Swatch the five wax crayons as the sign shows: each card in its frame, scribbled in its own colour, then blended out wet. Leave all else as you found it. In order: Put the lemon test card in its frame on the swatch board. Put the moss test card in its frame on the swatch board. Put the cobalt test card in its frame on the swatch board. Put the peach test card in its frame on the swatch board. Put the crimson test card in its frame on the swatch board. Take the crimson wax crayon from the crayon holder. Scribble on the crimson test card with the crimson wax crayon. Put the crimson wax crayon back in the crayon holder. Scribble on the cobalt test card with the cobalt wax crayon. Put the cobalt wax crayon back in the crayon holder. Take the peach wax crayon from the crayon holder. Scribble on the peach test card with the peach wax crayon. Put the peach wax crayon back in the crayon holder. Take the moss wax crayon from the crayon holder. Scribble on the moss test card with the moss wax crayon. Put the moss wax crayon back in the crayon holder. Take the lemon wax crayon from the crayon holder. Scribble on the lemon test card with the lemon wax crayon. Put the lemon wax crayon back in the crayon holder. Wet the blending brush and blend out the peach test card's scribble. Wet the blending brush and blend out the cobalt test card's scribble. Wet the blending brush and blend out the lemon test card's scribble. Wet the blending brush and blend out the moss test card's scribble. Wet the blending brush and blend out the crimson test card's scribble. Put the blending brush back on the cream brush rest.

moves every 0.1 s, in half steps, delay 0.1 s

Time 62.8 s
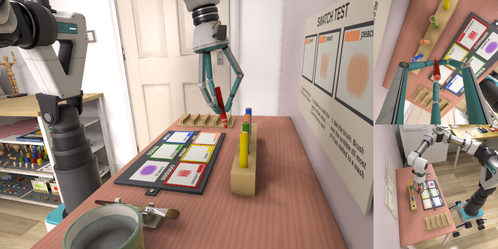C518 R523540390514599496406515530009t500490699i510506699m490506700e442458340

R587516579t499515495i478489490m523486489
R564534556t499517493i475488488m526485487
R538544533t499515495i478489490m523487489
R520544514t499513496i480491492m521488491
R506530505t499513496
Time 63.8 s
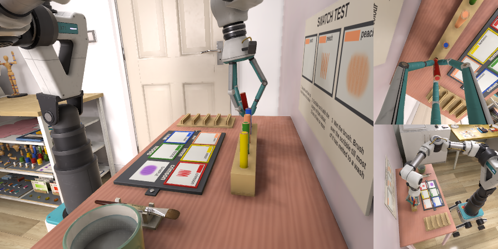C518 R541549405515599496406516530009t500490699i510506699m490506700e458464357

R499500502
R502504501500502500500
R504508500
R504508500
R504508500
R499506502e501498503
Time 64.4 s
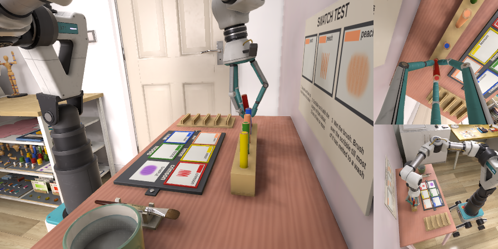C518 R542550404515599496406515530009t500490699i510506699m490506700e458465358

R494504504e500498500
R489502506t499513496i481490491
R491502505500500504500
R500504500505500513500
R510504498507500523500
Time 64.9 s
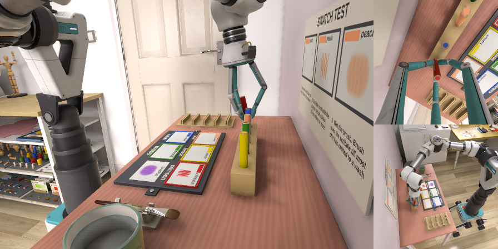C518 R541551405514599496406515531009t500489699i510506699m490506699e458465358

R514506498508500526500
R514506498508500526500t499515495i479489491m523488489
R512508499506500520500t499517494i476488489m526486488
R507510499504500515500t499513496i481491492m521489490
R504512500t499513496
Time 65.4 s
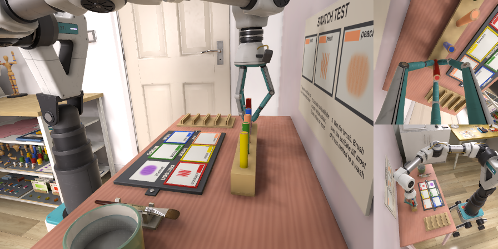C518 R543553404498600501405498531009t500489699i510506699m490506699e463470365

R502512501t499513496
R499512502t499513495
R499510502
hold
hold
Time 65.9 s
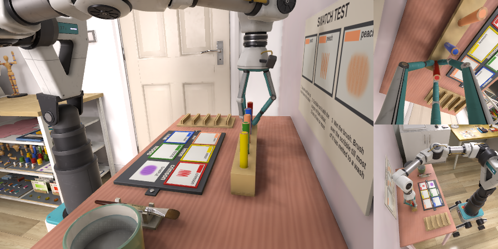C518 R543556404496600502405495531009t500489699i510506699m490506699e464472368

hold
Rt499512496
Rt500506498i491496497m510494496
Rt500499500i500500501m500500501
Ri501500500m499500500
Rt500498500i501501500m499501500
Rt500498500i501501499m499501499
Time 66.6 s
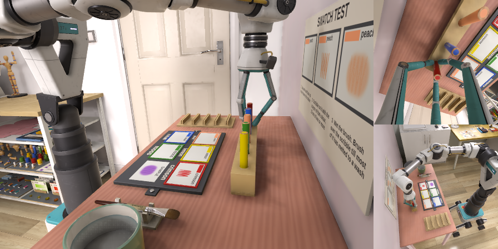C518 R543556404496600502405495531013t500488699i512507700m489507700e464473368

Rt500497499i502501499m498501499
Rt500492500i507504500m493504500
Rt500488500i510506500m490505500
hold
hold
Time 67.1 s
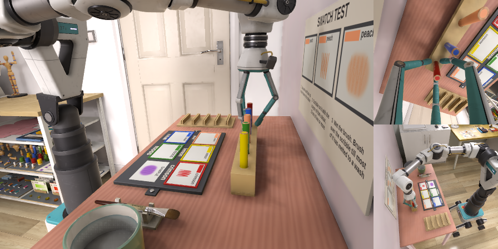C518 R543556404496600502405495531030t500479699i519511700m482511700e464473368

hold
hold
R493496501499500497500
R485494500496500494500
R476492485497500492500
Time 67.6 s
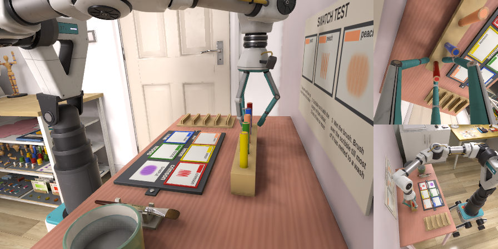C518 R543556404496600502405495531039t500474699i523513699m478513699e464473368

R472492465497500492500
R471494447
R474498437
R481500441
R491502452
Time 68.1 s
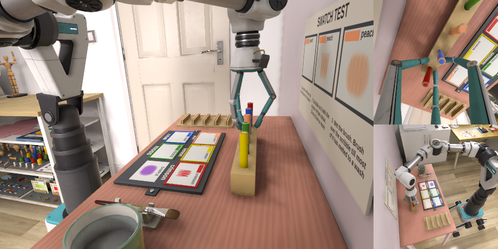C518 R539555397500600500405500531039t500474699i523513699m478513699e459470358

R497502468
R500502485
hold
hold
R499498502
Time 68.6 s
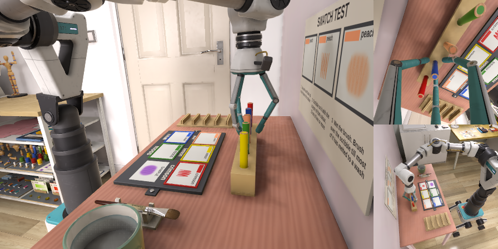C518 R538556390500600500405500531039t500474699i523513699m478513699e457471354

hold
Rt500503500i497498500m503498500
Rt500504500i496497500m504498500
Rt500504500m504498500
Rt500504500i496498500m504498500
Rt500504500i496498500m504498500
Rt500504500i496498500m504497500
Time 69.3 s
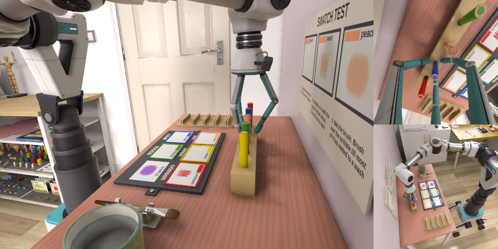C518 R538556390500600500405500531029t500479699i518510699m482510699e457471354

Rt500504500i496498500m504497500
Rt500504500i496498500m504498500
Rt500504500i496498500m504498500
Rt500504500i496498500m504498500
Rt500504500i496498500m504497500
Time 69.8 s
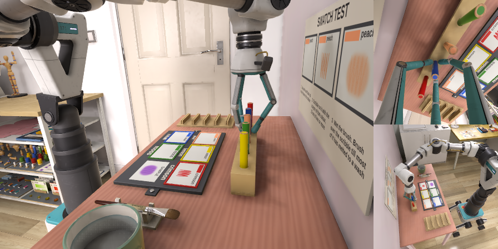C518 R538556390500600500405500531015t500485699i512507699m488507699e457471354

Rt500501500i499499500m501499500
Rt500508497i490494495m511494495
Rt500515493i480488490m520488490
R499494502t500520492i475485488m526485487
R499482502499500502500
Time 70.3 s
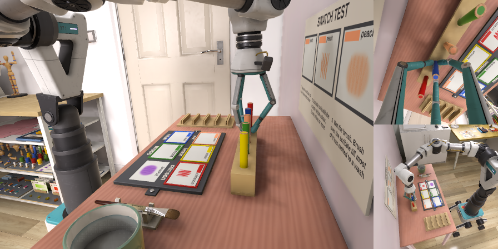C518 R538556390500600500405500531010t500488698i509506699m491506699e457471354

R499462502m524485488
R501434503500500504500
R494414504501500507500
R466420517501500507500
R431442534501500507500
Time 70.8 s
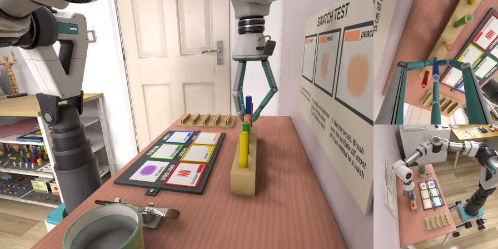C518 R538546390497600501405497531009t500488698i509506699m491506699e457467355

R399470548
R382490556e456476447
R373502561e454484446
R370506562e458488452
R368508562e464494459
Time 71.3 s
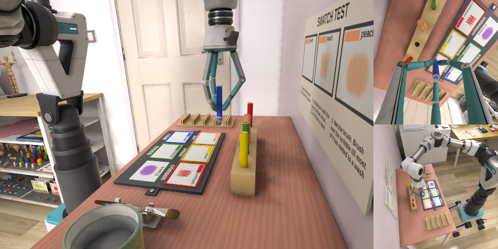C518 R518542400496600501405496531009t500488698i509506699m491506699e450461348

R370508562e468494465
R370512562e473494472
R376518560
R395536551
R421552538
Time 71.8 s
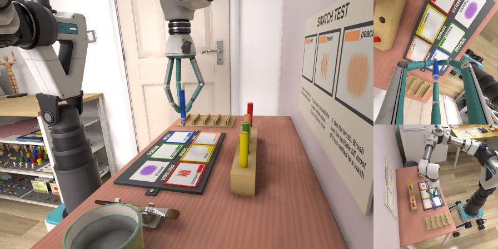C518 R493545412496600501405496531009t500488698i509506699m491506699e444459341

R452558524
R474550512t500518493i477484489m523484488
R490532507
hold
hold
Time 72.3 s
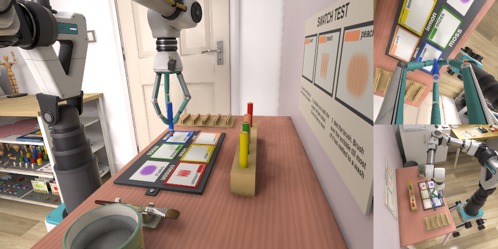C518 R485554415495600501405495531009t500488698i509505699m491505699e444463340

hold
hold
R497500501
R497502501
R499506502
R498508504
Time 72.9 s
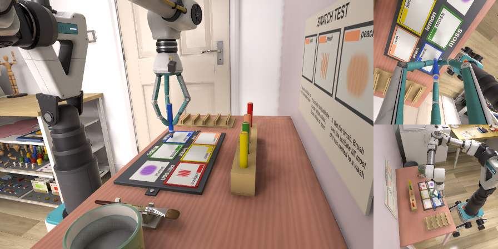C518 R485555415495600501405495531009t500488698i509505699m491505699e444464340

R498510504
R499498502
hold
hold
R499498502
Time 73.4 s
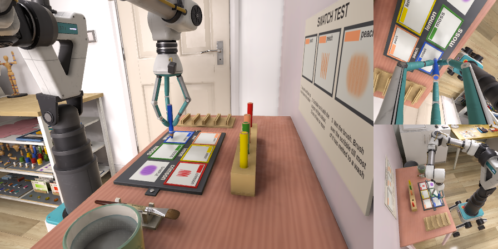C518 R485556415495600501405495531009t500488698i509505699m491505699e444464340

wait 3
R504500502
R533500495
R561500491
R560500490
R535500496
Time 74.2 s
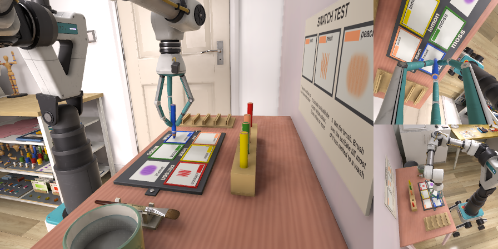C518 R489556415495600501405495531009t500488698i509505699m491505699e445465341

R481498513
R439498527
R436498528
R460500519
R519500502
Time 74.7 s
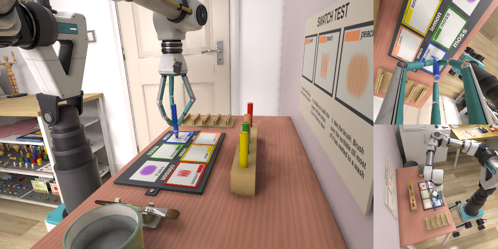C518 R487556416495600501405495531009t500488698i509505699m491505699e446465341

R561500491
R564500490
R537500495
R482498511e495494496
R440498525e491492491
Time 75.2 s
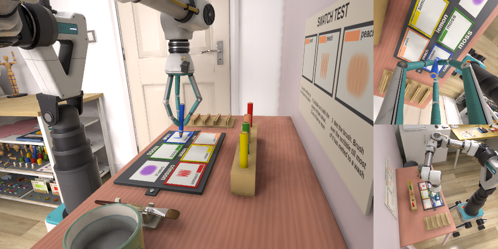C518 R494556415494600501405494531009t500488698i509505699m491505698e448466343

R436500528e491488491
R463500518e494500493
R519500502i477485488m522484488e505504504
R560500490
R562500489
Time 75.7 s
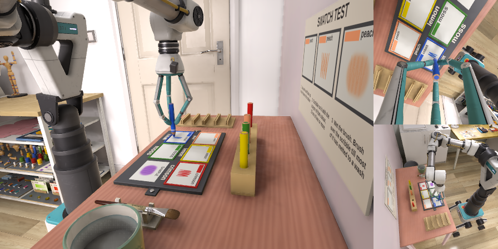C518 R487556419495600501405495531009t500488698i509505699m491505698e447464343

R537498495
R483498512
R442498526
R436498528
R463498518
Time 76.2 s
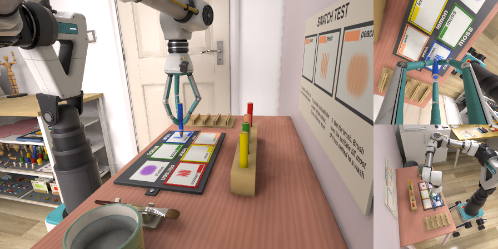C518 R491556418495600501405495531009t500487698i509505698m491504698e448465344

R519500502
R562500489
R564500490
R537498495
R482498511
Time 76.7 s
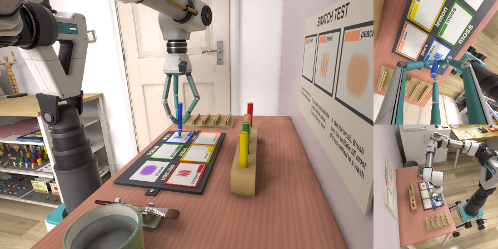C518 R493556419495600501405495531009t500487698i509505698m491504698e449466346

R442498526e493492492
R439498527e493492492
R460498519e495492496
R488488512
R502478510
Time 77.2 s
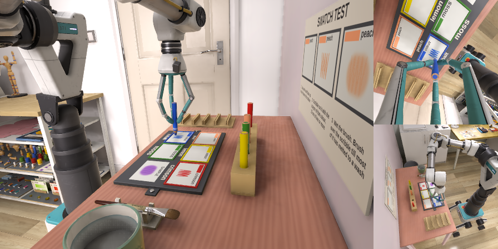C518 R487556422495600501405495531009t500487698i509505698m491504698e449464345

R506476507
R504484506
hold
hold
R505490498498500495500
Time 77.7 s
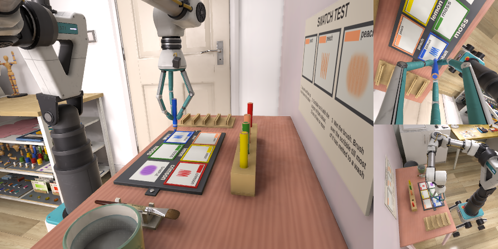C518 R488553423495600501405495531009t500487698i509505698m491504698e449463346

R515480491496500489500m522486489
R532460479493500477500
R547446469490500469500
R567440454488500464500
R585444444486500467500
